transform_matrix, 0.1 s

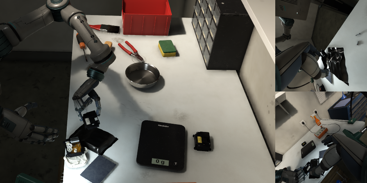R 460 -105 263, 32 84 -43, 86 -45 -23, 93, tips 15 -10 122, 21 103 119, 4 105 123, -13 105 119, -28 101 98. L 499 117 89, 49 -42 -76, 77 62 16, 25, tips 15 -14 122, 15 -76 123, 7 -32 70, -8 -28 65, -17 -31 56. Camera 937 -813 1141, -20 72 -67, 94 34 8
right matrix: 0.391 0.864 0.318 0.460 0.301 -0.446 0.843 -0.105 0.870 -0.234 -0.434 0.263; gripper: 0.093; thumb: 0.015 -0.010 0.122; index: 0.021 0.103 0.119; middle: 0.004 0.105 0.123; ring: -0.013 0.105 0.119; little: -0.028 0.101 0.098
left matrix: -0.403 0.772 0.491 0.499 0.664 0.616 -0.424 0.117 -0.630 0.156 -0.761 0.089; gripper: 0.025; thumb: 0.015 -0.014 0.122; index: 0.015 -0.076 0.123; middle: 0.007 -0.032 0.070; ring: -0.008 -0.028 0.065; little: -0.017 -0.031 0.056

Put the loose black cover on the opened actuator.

right matrix: 0.391 0.864 0.318 0.460 0.300 -0.446 0.843 -0.105 0.870 -0.234 -0.434 0.263
left matrix: -0.376 0.772 0.513 0.485 0.681 0.605 -0.412 0.069 -0.628 0.194 -0.753 0.089; gripper: 0.010; thumb: 0.017 -0.036 0.117; index: 0.018 -0.051 0.118; ring: -0.008 -0.028 0.064; little: -0.016 -0.030 0.057
